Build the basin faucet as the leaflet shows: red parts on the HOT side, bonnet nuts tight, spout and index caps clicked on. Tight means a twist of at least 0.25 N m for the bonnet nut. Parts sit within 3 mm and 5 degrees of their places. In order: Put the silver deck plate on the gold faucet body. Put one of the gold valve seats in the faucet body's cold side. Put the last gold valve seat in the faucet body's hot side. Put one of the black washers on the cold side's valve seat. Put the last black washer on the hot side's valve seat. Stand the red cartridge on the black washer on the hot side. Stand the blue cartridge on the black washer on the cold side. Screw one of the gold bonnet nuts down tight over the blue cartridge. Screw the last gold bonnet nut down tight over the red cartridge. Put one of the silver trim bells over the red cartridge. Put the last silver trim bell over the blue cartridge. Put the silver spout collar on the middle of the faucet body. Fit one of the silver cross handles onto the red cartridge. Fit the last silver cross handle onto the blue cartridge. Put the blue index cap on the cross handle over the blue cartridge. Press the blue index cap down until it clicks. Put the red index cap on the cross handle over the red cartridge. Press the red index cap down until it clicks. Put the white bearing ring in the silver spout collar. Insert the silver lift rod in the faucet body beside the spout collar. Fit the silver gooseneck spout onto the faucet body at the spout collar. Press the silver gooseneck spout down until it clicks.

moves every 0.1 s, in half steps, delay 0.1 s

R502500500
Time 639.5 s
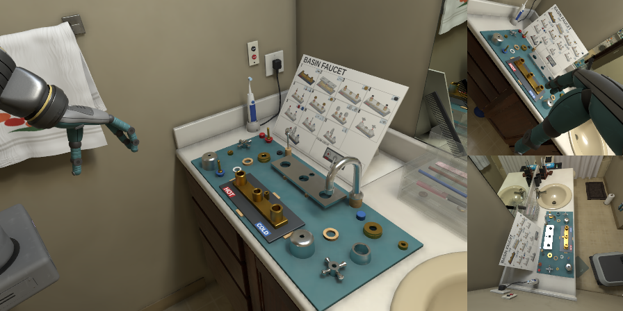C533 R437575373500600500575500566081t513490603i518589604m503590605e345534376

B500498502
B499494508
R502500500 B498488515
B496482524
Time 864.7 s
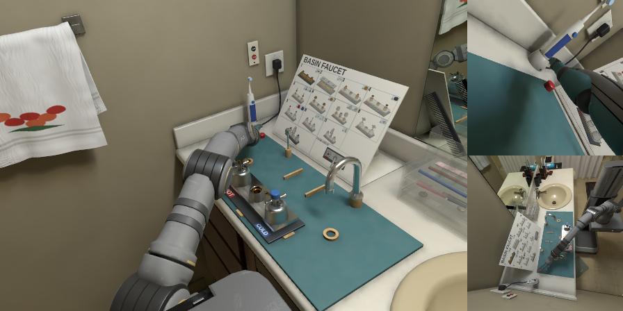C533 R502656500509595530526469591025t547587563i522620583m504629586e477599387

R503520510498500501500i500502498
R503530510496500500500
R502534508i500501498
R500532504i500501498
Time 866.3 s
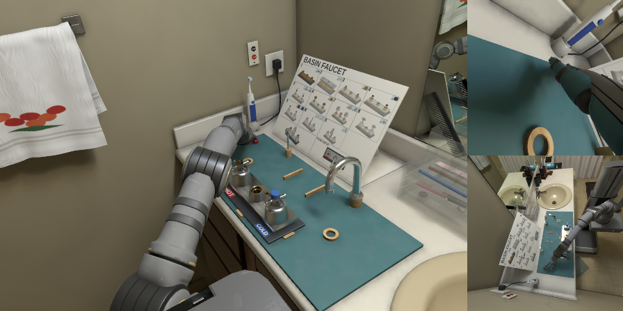C533 R494658490501600503528497596026t547587563i522620582m503630584e477597387

R457496444494500501500
R458500443m501498503
R457500441m500497503
R457500441m500497503
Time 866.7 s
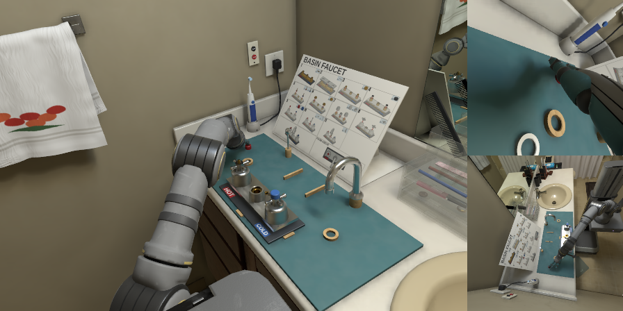C533 R487657480500600500528499596025t547587563i522620582m504629585e475584380

R457500441
R457502444m501497503
R457502444m501497504
R461502448m501498503
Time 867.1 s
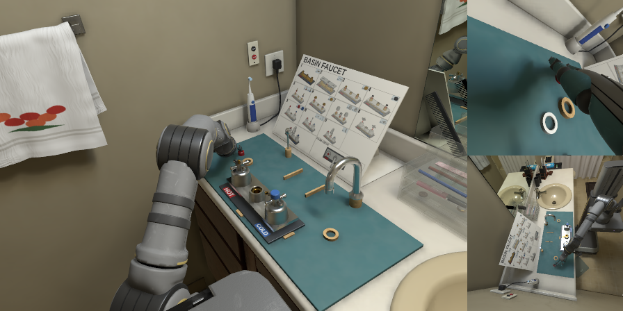C533 R481657472500600500528499596025t547587563i522620582m504629585e472578376

R468500456m501497504
R477494469
R486484482
R494470492m500497503
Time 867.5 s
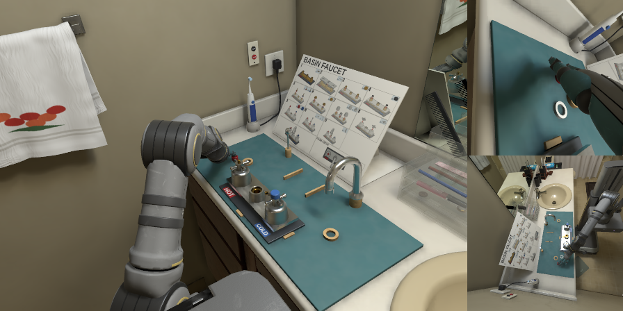C533 R476657466500600500528500596025t547587563i522620582m504629586e468572371

R497456499m500498502
R500444500m499501498
R498438501m499502497
R500448500m500502497
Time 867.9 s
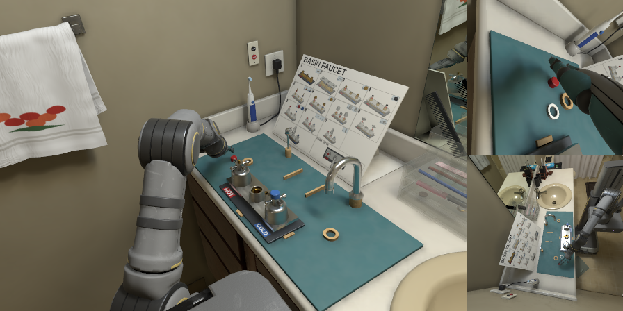C533 R476650465500600500528500596024t547587563i522620582m504627588e468570369

hold
hold
R498494501
hold
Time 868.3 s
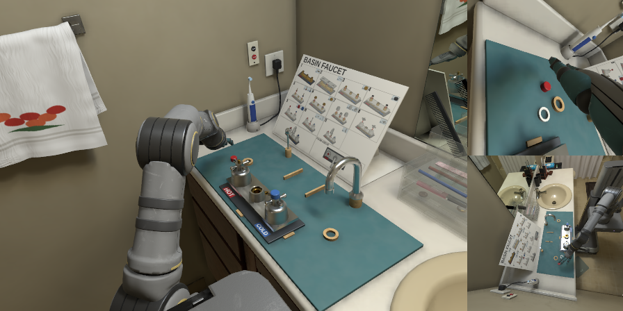C533 R476645465500600500528500596025t547587563i522620582m504628585e468569367

hold
hold
Rt504498501i500499502m500500501
Rt516483511i500494507m500494507
Rt517459526i499482516m501483514
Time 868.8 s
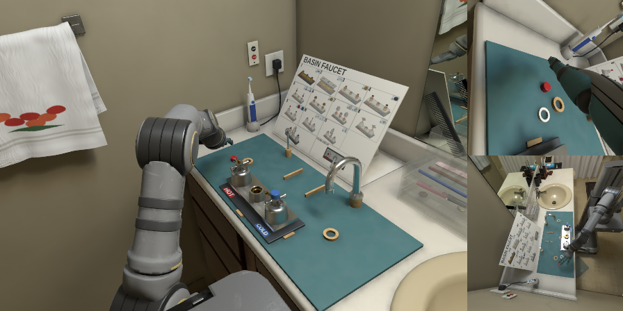C533 R475645465500600500528500596026t549586563i522620582m504628586e468569367

Rt497435537i498474519m501471516
Rt461423532i499480513m501474511
Rt451439517m501481507
Rt466467504i499492504m501488503
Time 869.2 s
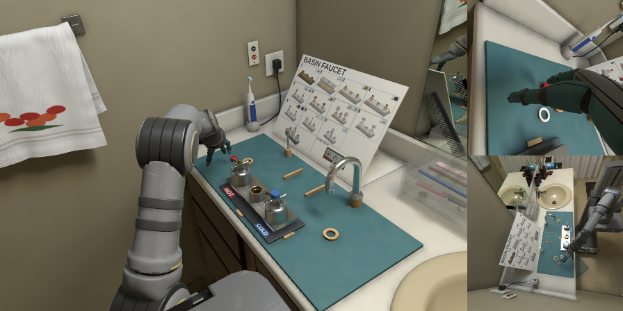C533 R475645465500600500528500596078t532505606i521594602m505597604e468569367

Rt482486498m500493501
Rt492493498
Rt495500500i500497501
R507492512t498507500i500491501m500494500
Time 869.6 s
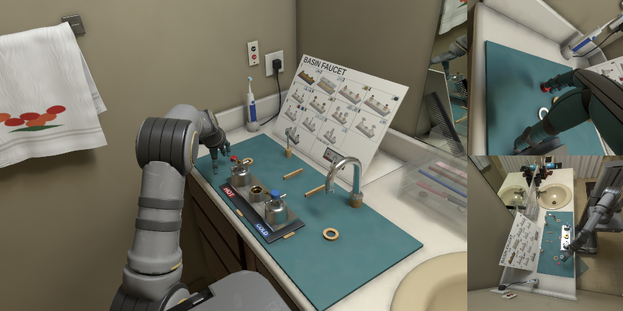C533 R475645465500600500528500596081t514491604i520589604m505590605e468569367

R514480531t499512501i500486501m500488500
R526482561t500512500i500487500m500487500
R537500591t500510500i500489500m500488500
R541518603t500510500i500488500m500488500
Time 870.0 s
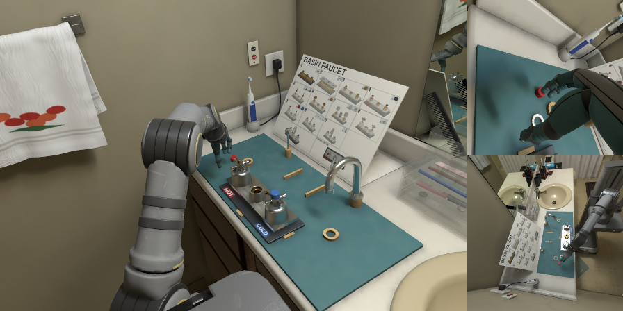C533 R478642470500600500528500596060t513504605i520574605m505577605e469571369

R540528597t500512500i500489500m500488500
R529524568502502499500t500505500i500495500m500490500
R517514541t500503500i500496500m500495500
Rt500499500i500499500m501500500
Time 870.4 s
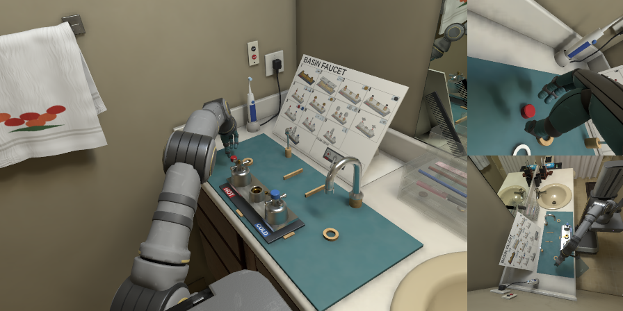C533 R483646484500600499528501596037t513514605i520564605m505564605e472584381

Rt501512498i500493499m500495499
R501500502t500502500i500499500m500498500
Rt501512498i500494499m500494499
Rt499497500i500502500m500501500
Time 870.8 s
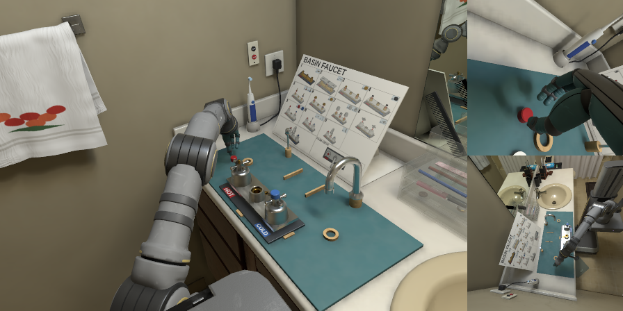C533 R484646486500600500529500596029t513519604i520559605m505561605e472587383

R500510500
R500526500m500502501
R499538498
R499540498
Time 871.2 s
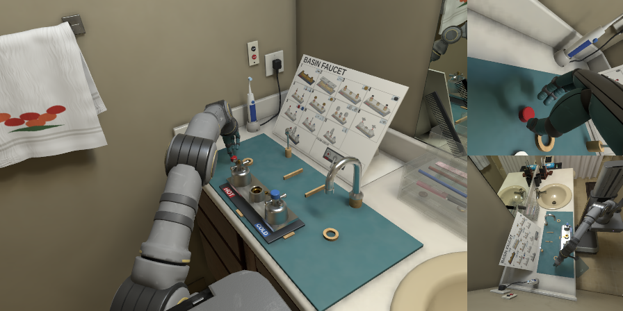C533 R484649486500600500529500596032t512517604i520561605m505561605e472587383

R499534498
R500526500
hold
R500508500
